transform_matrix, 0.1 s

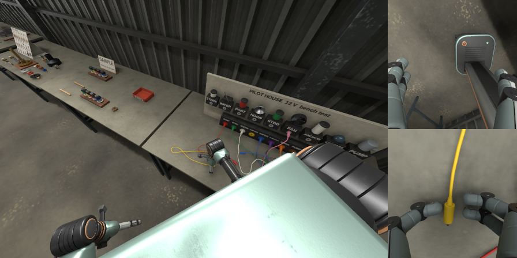R 348 -259 4, 0 0 -100, 87 -49 0, 27, tips 0 -23 130, 12 22 131, -12 21 131. L 232 247 131, 0 -1 -100, -9 -100 1, 126, tips 0 75 145, 12 -74 147, -12 -74 147. Base. Head -26 53. Camera 118 -32 799, 54 -26 -80, -44 -90 0
right matrix: 0.494 0.869 0.000 0.348 0.869 -0.494 0.001 -0.259 0.001 -0.001 -1.000 0.004; gripper: 0.027; thumb: 0.000 -0.023 0.130; index: 0.012 0.022 0.131; middle: -0.012 0.021 0.131
left matrix: 0.996 -0.087 -0.004 0.232 -0.087 -0.996 -0.014 0.247 -0.003 0.014 -1.000 0.131; gripper: 0.126; thumb: 0.000 0.075 0.145; index: 0.012 -0.074 0.147; middle: -0.012 -0.074 0.147
base: 0.000 0.000 0.000
head: -0.451 0.931

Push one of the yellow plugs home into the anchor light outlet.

right matrix: 0.510 0.860 -0.006 0.347 0.860 -0.510 -0.010 -0.260 -0.012 0.000 -1.000 0.004; index: 0.012 0.021 0.131
